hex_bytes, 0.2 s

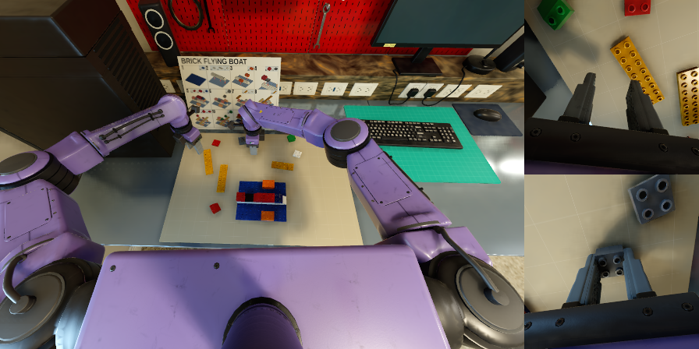R -36 654 461, 0 100 0, 5 0 100, 30. L -278 604 431, 0 100 0, 85 0 -53, 40. Base. Head -1 63. Camera 684, 0 89 45, 100 0 0

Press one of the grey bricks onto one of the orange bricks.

7CD771781800800800C8280080080080080080091B800800800800800
